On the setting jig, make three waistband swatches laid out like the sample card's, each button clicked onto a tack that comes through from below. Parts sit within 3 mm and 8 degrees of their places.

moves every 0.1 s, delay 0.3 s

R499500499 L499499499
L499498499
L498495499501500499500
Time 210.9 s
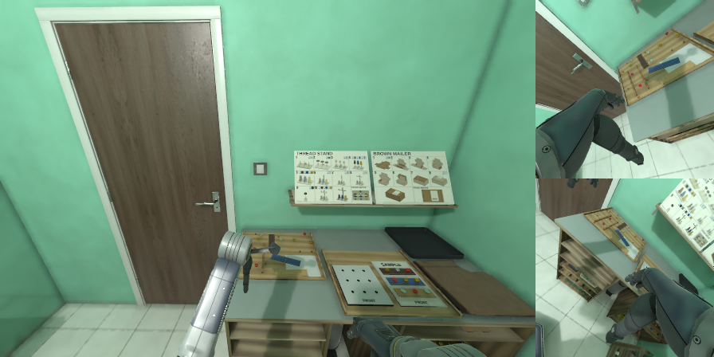C519 R556632309500600500490500599096t515488623i521606624m504606625r487607622l472604602e570643240 L482628367500600500510500401096t515512623i521394624m504394625r487393622l472396602e460624283

L496489499503501499500e490499503
L494482499505502498500e481498506
L492477497506502497500e476498507
L492476494507503498500e472497506
R500499498 L493477490507505498500e468496505
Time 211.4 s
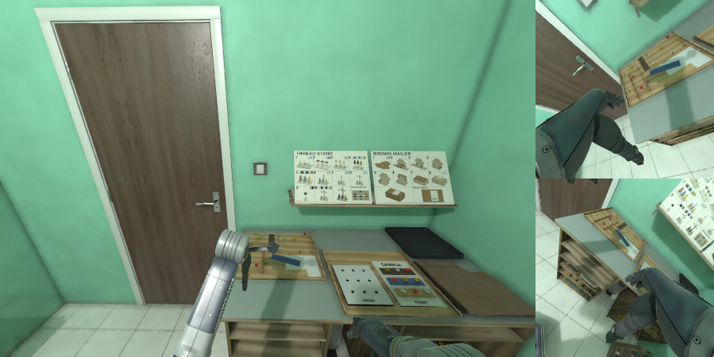C519 R556632309500600500490500599096t515488623i521606624m504606625r487607622l472604602e569643240 L481626367501600502509502400096t515512623i521394624m504394625r487393622l472396602e458623284

L494480484505507499500e464495504
L495486479503508500500e461494501
L496494474501509501500e460494498
L497502469499509501500e460494495
L497509466496509502500e462494493
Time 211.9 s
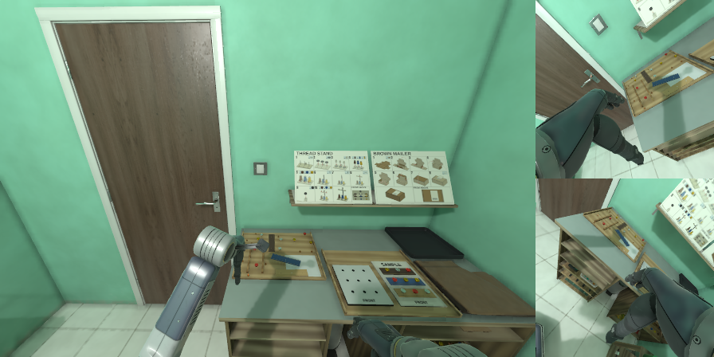C519 R556632309500600500490500599096t515488623i521606624m504606625r487607622l472604602e570643240 L477613362505599514500514401096t515512623i521394624m504394625r487393622l472396602e442622287

L496513464494509503500e466494491
L496516465493508503500e470494490
L496516469493506502500e475495490
L496513474494505502500e481496492
L497509481496504502500e488497494
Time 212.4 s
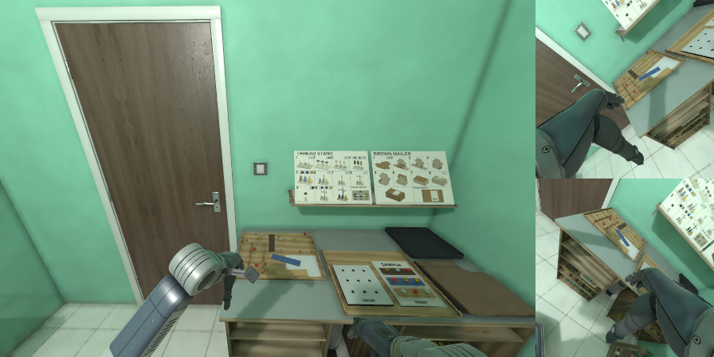C519 R556632309500600500490500599096t515488623i521606624m504606625r487607622l472604602e570643240 L476617344503600508482509402096t515512623i521394624m504394625r487393622l472396602e421619283

L499505490497502501500e494498497
L500501496e498499500
hold
hold
hold
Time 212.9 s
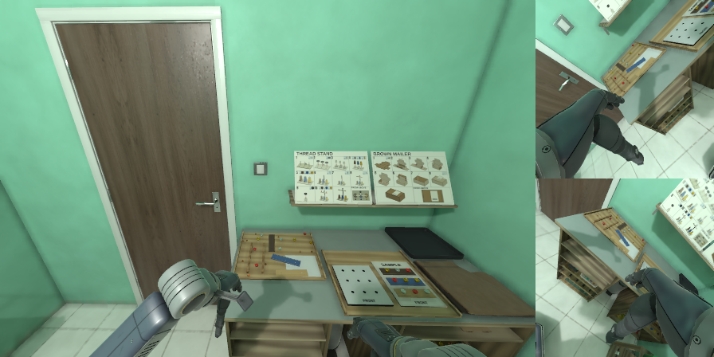C519 R556632309500600500490500599096t515488623i521606624m504606625r487607622l472604602e570643240 L474623334500600500475500403096t515512623i521394624m504394625r487393622l472396602e411617279

hold
hold
hold
L500499498
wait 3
B503500497
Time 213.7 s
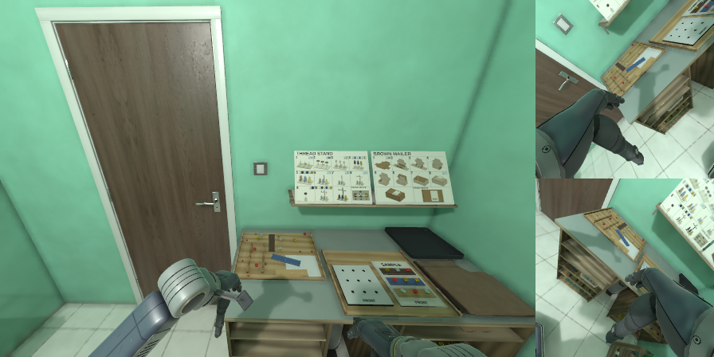C519 R556632309500600500490500599096t515488623i521606624m504606625r487607622l472604602e570643240 L474622334500600500475500403096t515512623i521394624m504394625r487393622l472396602e411617279

B509499490
B518498480
B527497471
B534496464
B540495457
B546494451
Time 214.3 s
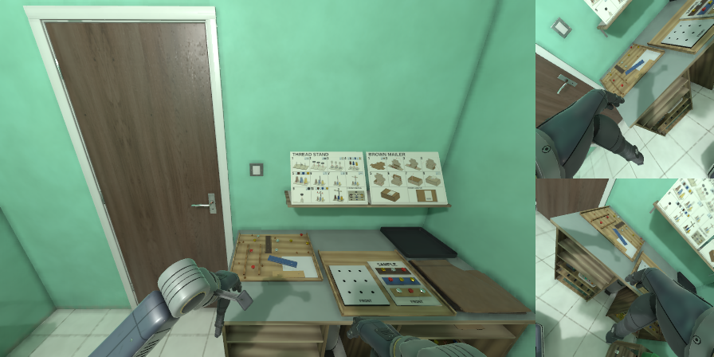C519 R556632310500600500490500599096t515488623i521606624m504606625r487607622l472604602e570643242 L474622334500600500475500403096t515512623i521394624m504394625r487393622l472396602e412617281

B550494446
B553493442
B555492440
B555492440
B554492440
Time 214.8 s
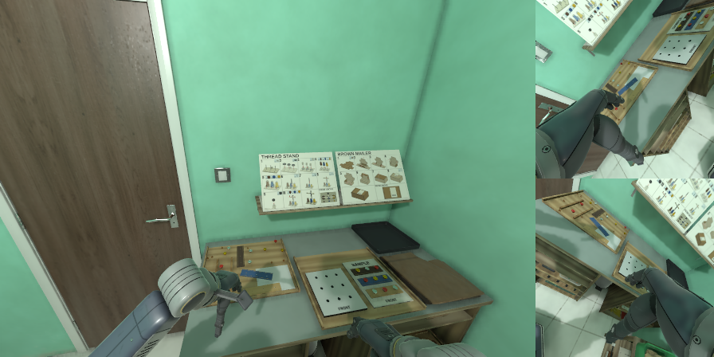C519 R556632309500600500490500599096t515488623i521606624m504606625r487607622l472604602e570643241 L474622334500600500475500403096t515512623i521394624m504394625r487393622l472396602e412617280

B553493442
B550493446
B545494451
B539495458
B532496465
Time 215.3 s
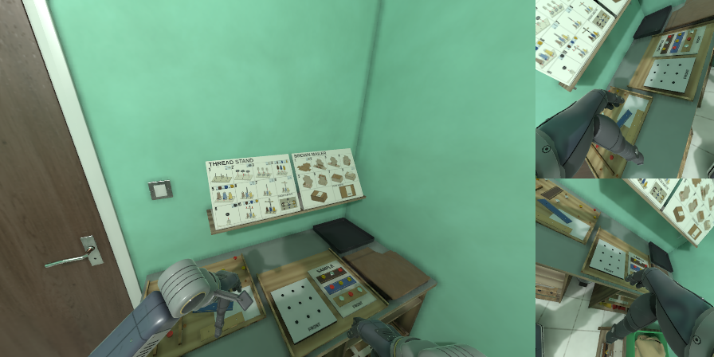C519 R556632309500600500490500599096t515488623i521606624m504606625r487607622l472604602e570643240 L474622333500600500475500403096t515512623i521394624m504394625r487393622l472396602e411617279

B525497472
B517499480
B509500490
hold
hold
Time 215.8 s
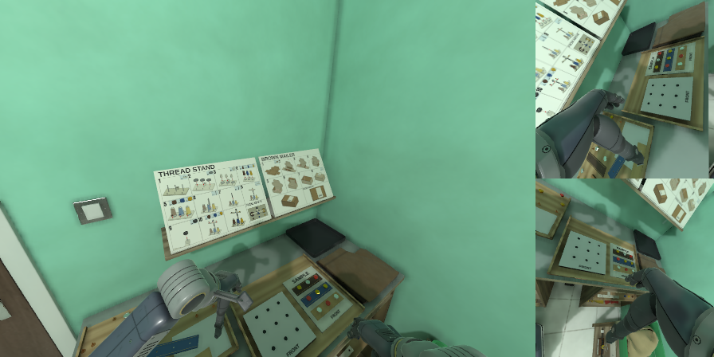C520 R556632308500600499490501599096t515488623i521606624m504606625r487607622l472604602e570643239 L474622333500600499475499403096t515512623i521394624m504394625r487393622l472396602e411617278

hold
hold
hold
hold
hold
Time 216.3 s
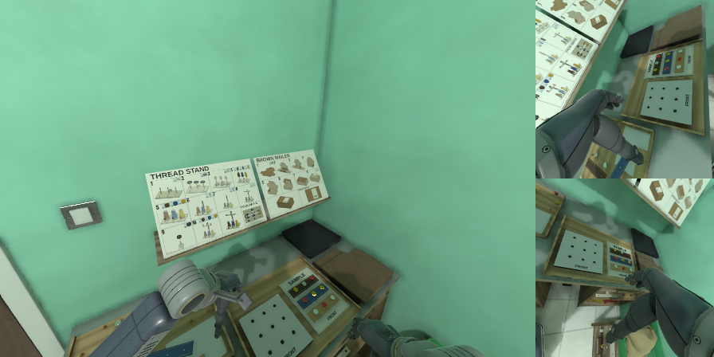C519 R556632309500600500490500599096t515488623i521606624m504606625r487607622l472604602e570643241 L474622333500600500475500403096t515512623i521394624m504394625r487393622l472396602e411617280

hold
hold
Li499500500m500507500r500502500
Li497500500m500533494r500520501l501508504
Li495500500m501555473r501551487l503537506
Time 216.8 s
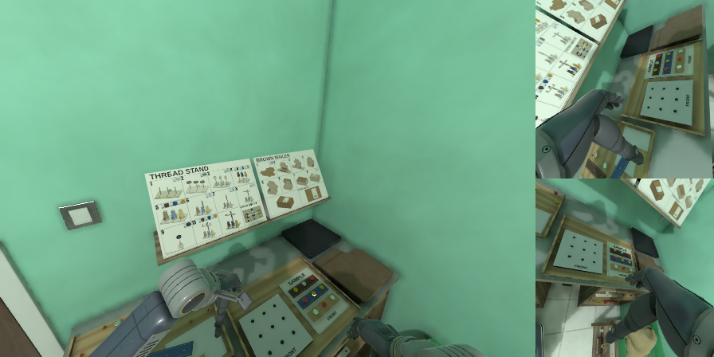C519 R556632309500600500490500599096t515488623i521606624m504606625r487607622l472604602e570643240 L474622333500600500475500403096t515512623i521394624m504394625r487393622l472396602e411617279

Li495500500m502550457r502562457l507561486
Lm502527461r502541448l506553460
Lr502514463l504526456
Lm500502493r501501487
Lm500500495
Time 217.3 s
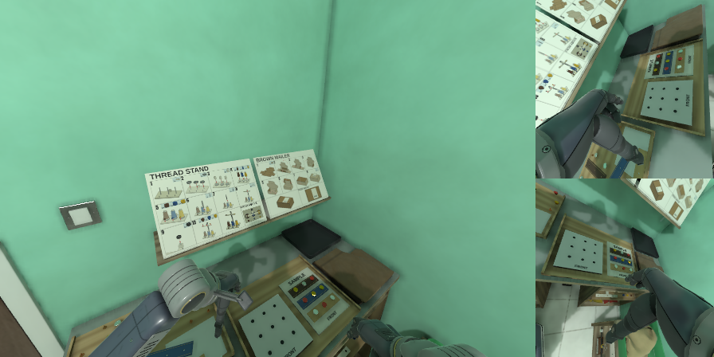C519 R556632309500600500490500599096t515488623i521606624m504606625r487607622l472604602e570643240 L474622334500600500475500403075t515512623i516395624m505449599r488446606l475436607e411617279

Lr500500498l501500498
Ll501500498
R500500499 L500500499r500500498
R500503499e501503500 L500503499r500500498e500503500
R500509499e501509501 L500509499l500500499e500509500
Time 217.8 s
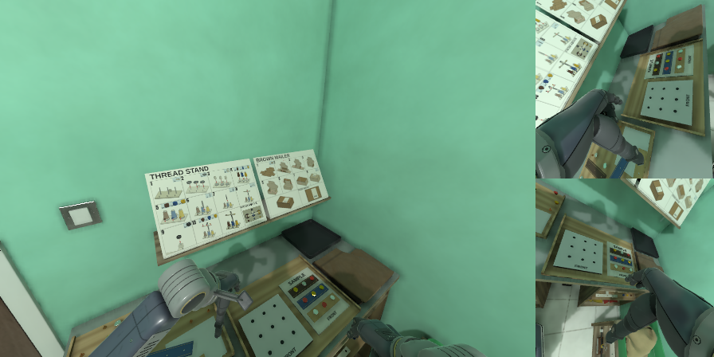C519 R556632309500600500490500599096t515488623i521606624m504606625r487607622l472604602e570643240 L474622334500600500475500403072t515512623i515395624m506456576r490460570l479462563e411617279

R500516499e501516501 L500516499e500516500
R500522499e495521498 L500521499l500499499e500521499
R500526499e482524495 L499525499e500524497
R499523498e488522497 L499523499e500522498
R499520498e500520500 L500519499e500520500
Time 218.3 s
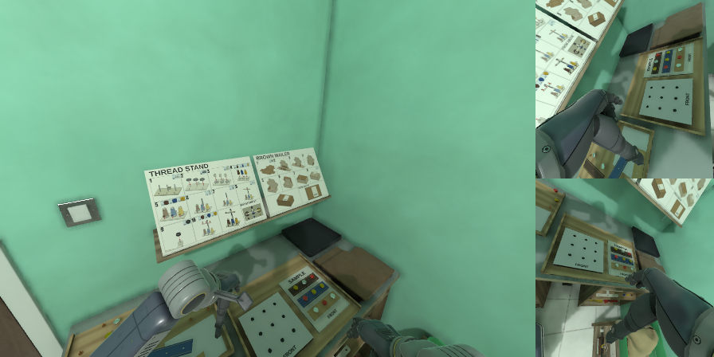C519 R556632309500600500490500599096t515488623i521606624m504606625r487607622l472604602e569644240 L474623334500600500475500403072t515512623i515395624m506456575r490460567l479462561e411618279

R500520498e501520500 L500519499e501520500
R501520499e501520500 L500520499e500520500
R500519499e504519501 L500518499e500519501
R500519499e505519501 L500518499e500519501
R500519499e502520501 L500519499e500520501
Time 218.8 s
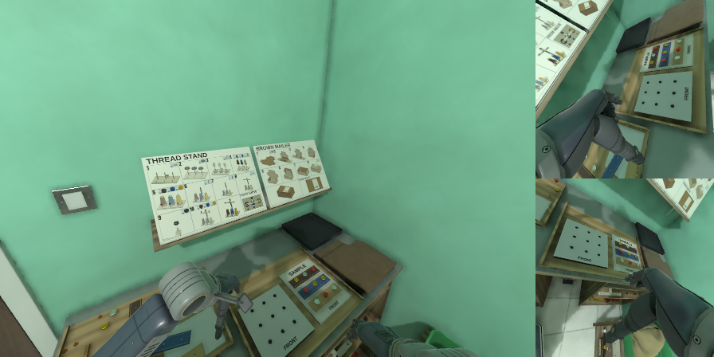C519 R556634309500600500490500599096t515488623i521606624m504606625r487607622l472604602e565644239 L474624334500600500475500403072t515512623i515395624m506456575r490460566l479461560e411618278

R500520499e500520501 L500520499e500520500
R499517498e509518503 L500517499e500519502
R500511499e520514506 L500511499e500514504
Re514506505
R500500499
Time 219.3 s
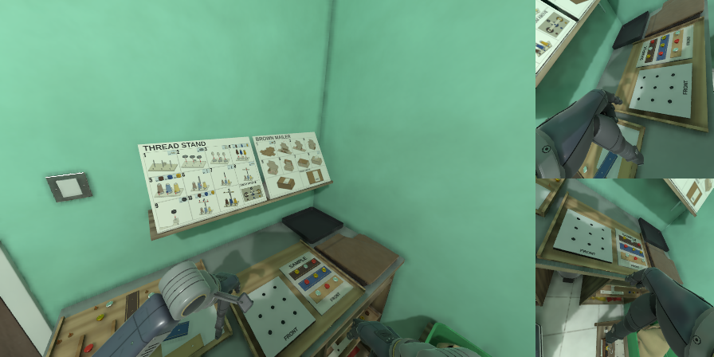C519 R556634309500600500490500599096t515488623i521606624m504606625r487607622l472604602e565644239 L474624334500600500475500403072t515512623i515395624m506456575r490460566l479461560e411618278

hold
L499501498
hold
hold
R503501500500501500500 L499500500t500499500i500502501
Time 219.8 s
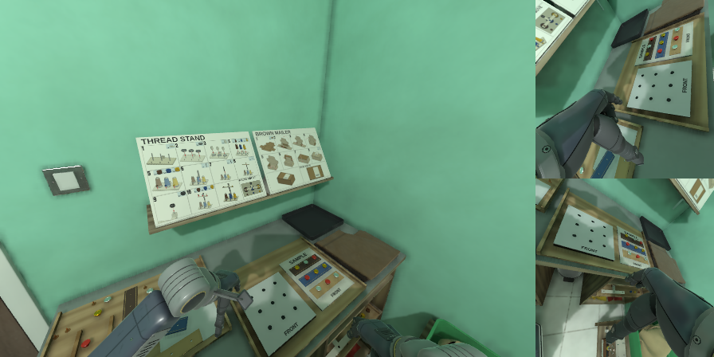C519 R556632309500600500490500599096t515488623i521606624m504606625r487607622l472604602e570643241 L474622334500600500475500403072t515512623i515395624m506456575r490460566l479461560e411617280

R516500503501506499500 L491502505t500491502i500515502
R530500506502511499500 L482506511t500488501i500517499
R537500507503513499500 L473509516t500486499i500513496
R539500505503513499500 L465511521500499500500t500489495i500510486
R539499502502513498500 L461513524t500489489i501511484
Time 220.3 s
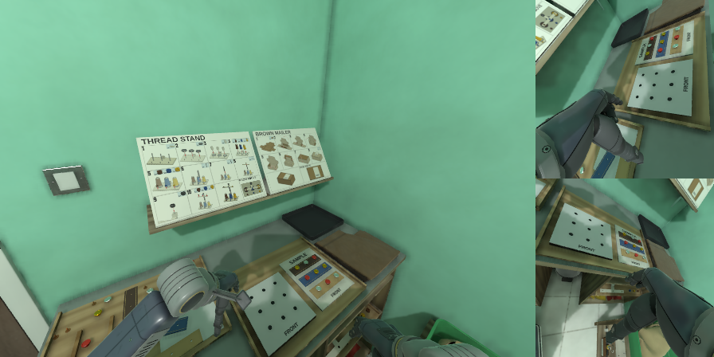C519 R559632310500600500494500600096t515488623i521606624m504606625r487607622l472604602e570643240 L472623335500600500475500403067t515510624i515399625m506456575r490460566l479461560e410617279

R537499500502513498500e497501502 L460514525t500489484i501510488
R523499500502508499500e494502503 L460515525t501489487i502510495
Re497501502 L460516525501499500500t501488492i501510499
L460517524t501490498i501505500
L461519523t501490499i500505500
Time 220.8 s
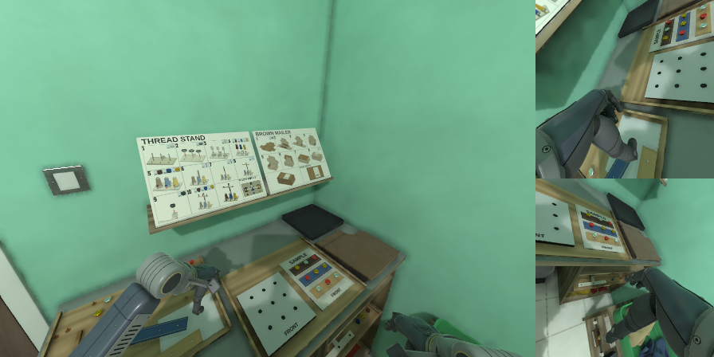C519 R578632312503600504516496599096t515488623i521606624m504606625r487607622l472604602e569643239 L456629346500600499476499403036t516490617i516422610m506456575r490460566l479461560e405619271

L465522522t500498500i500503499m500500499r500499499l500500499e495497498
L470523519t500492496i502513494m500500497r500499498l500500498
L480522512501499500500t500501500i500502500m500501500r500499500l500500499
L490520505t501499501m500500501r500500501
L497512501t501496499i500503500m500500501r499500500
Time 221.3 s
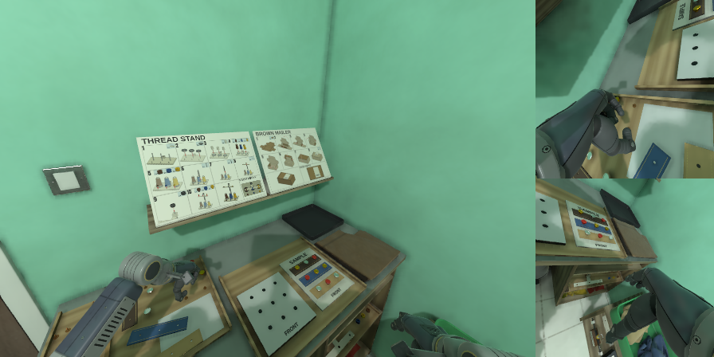C519 R582632313503600505521494598096t515488623i521606624m504606625r487607622l472604602e569644240 L432640361500600499477500403013t517473606i517433607m506456574r490460566l479461560e402619268

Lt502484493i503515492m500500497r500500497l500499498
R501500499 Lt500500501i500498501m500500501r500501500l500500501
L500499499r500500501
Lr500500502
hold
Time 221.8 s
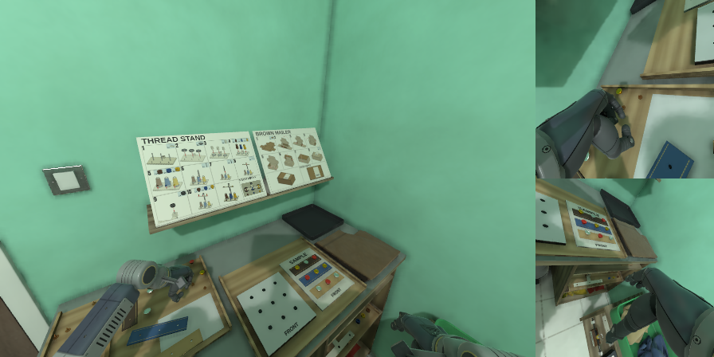C519 R582632313503600505521494598096t515488623i521606624m504606625r487607622l472604602e569644240 L426649365500600500478500403001t518466604i519443604m506457573r490459565l479461558e402620267

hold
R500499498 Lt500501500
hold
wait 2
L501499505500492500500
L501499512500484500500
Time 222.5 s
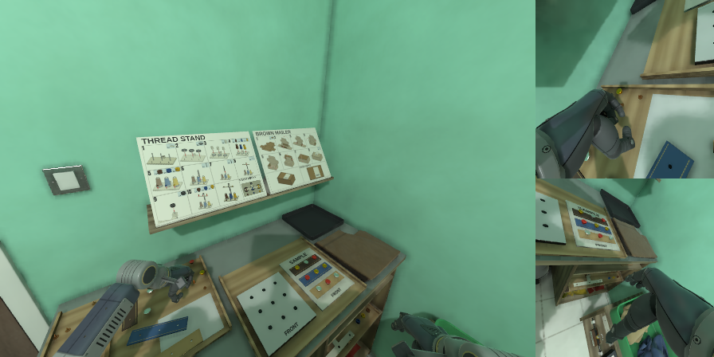C519 R582632312503600505521494598096t515488623i521606624m504606625r487607622l472604602e568644240 L426649365500600500478500403010t518471607i518435608m506457575r490460566l479461560e402620267

L501499518500482500500
L501499523500482500500
L501499525500482500500
L501500524500482501500
L500502518501484501500
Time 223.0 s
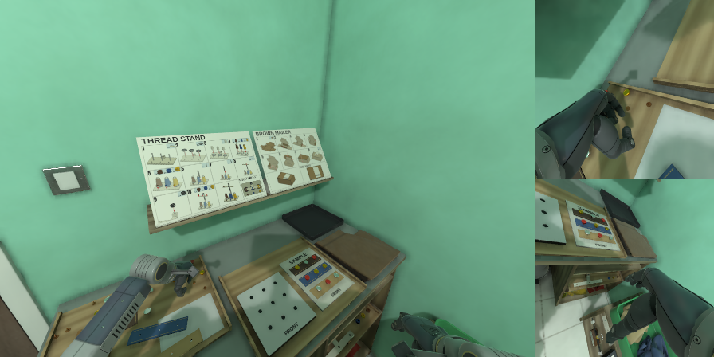C519 R582632312503600505521494598096t515488623i521606624m504606625r487607622l472604602e569644240 L426649371500600500500500400010t518471607i518435608m506457575r490460566l479461560e405619271

L500504511501487500500e508493512
L500503505501493500500
hold
R500500499 L501500499500500500500
hold
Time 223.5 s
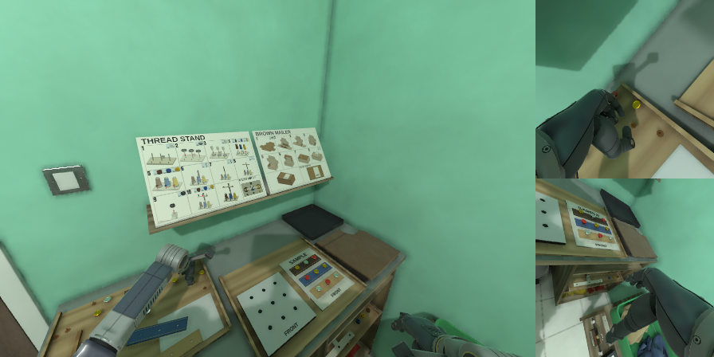C519 R582632312503600505521495598096t515488623i521606624m504606625r487607622l472604602e568644239 L427650382500600500529500404010t518471607i518435608m506457575r490460566l479461560e411614282

L500500499
L500506498
L500512497
L500513498
L499512498
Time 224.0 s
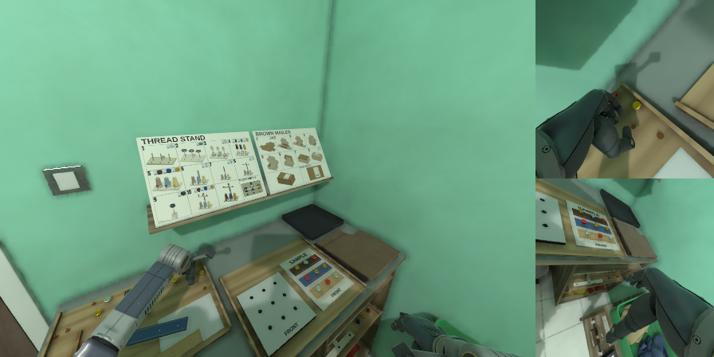C519 R582632312503600505521495598096t515488623i521606624m504606625r487607622l472604602e568644239 L427651382500600500529500404010t518471607i518435608m506457575r490460566l479461560e411614282

L500508499
L500504499
L500503499
L500503499
L500503499
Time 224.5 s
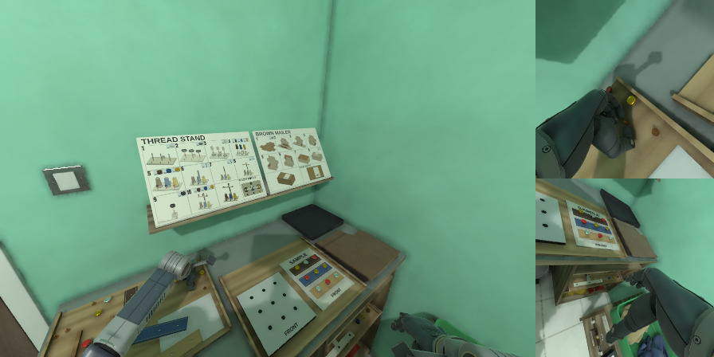C519 R582632312503600505521495598096t515488623i521606624m504606625r487607622l472604602e568644239 L427657381500600500529500404010t518471607i518435608m506457575r490460566l479461560e412616281

L500504499
hold
Li499499501
hold
hold
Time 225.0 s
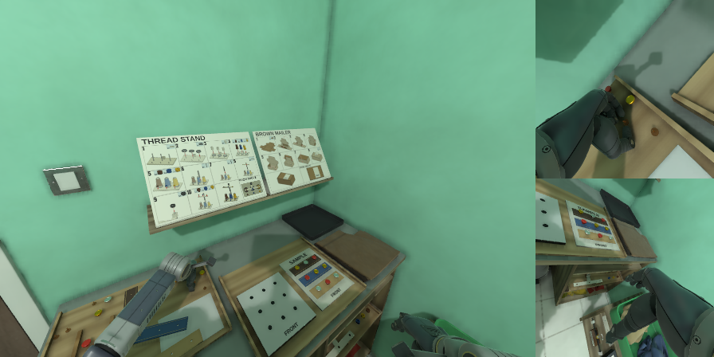C519 R582632313503600505521494598096t515488623i521606624m504606625r487607622l472604602e568644240 L426658382500600501529501404010t518471606i518436607m506457575r490460566l479461560e412617281

L501501499
L501498499
L501499499
L501501499
Lt500496500i500504501
Lt500495500i501505500
hold
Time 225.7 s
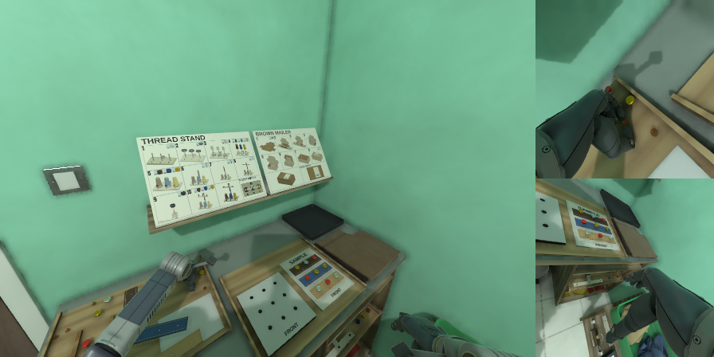C519 R582632312503600505521495598096t515488623i521606624m504606625r487607622l472604602e568644239 L427658381500600500529500404010t518471607i518435608m506457575r490460566l479461560e413616281

Li501505500
Lt500499500i500505500
Lt500498500i500505500
Lt500498500i500505500
Lt500497500i501505500
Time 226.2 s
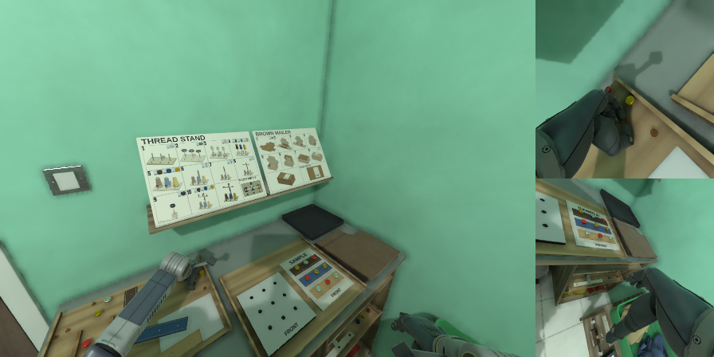C519 R582632312503600505521495598096t515488623i521606624m504606625r487607622l472604602e568644239 L427658382500600500529500404003t518466607i518440608m506457575r490460566l479461560e413617281

Lt500501499i500501499m500500499
Lt501498497i501504497m500500498r500500498l500500498
L500502498t501495496i501506496m500500497r500500497l501500497
Lt501493496m500500497r500500497
Lm500500497r500500497l501499497
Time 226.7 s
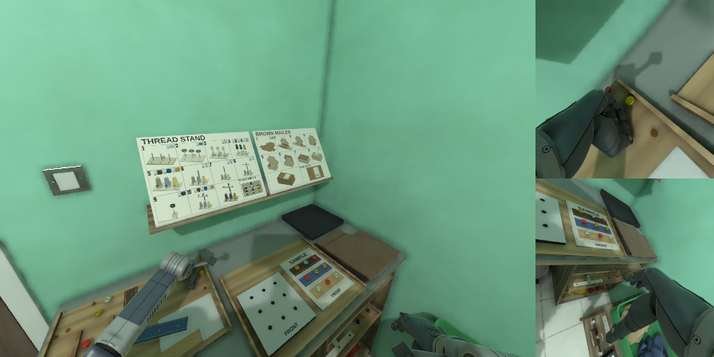C519 R582632312503600505521494598096t515488623i521606624m504606625r487607622l472604602e568644239 L427658382500600500529500404001t517466607i519443608m506457574r490460566l479461560e413616281

Lm500500497r500500497
Li501507497m500500497r500500497l500500498
Lm500500497r500500497l500500498
hold
L500499498m500500497r500499497l500499498
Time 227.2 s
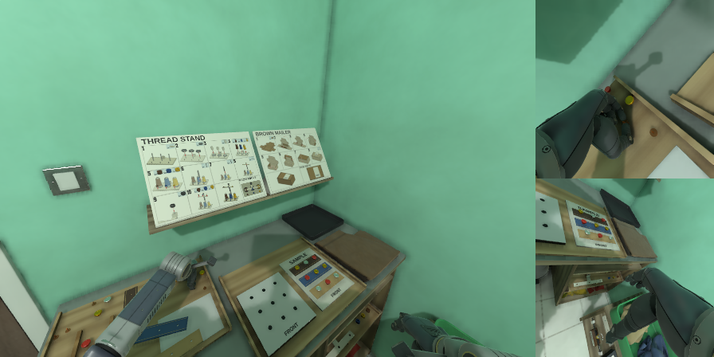C519 R582632312503600505521494598096t515488623i521606624m504606625r487607622l472604602e568644239 L427658382500600500529500404001t518466606i519443607m506457569r490460561l479460555e413617281

L500490498500501500500
L504479498500503500500t500493497m500500497l500499498
L517472494500506500500m500499498r499499499
L532472490500509500500e498494504
L543479487500511500500
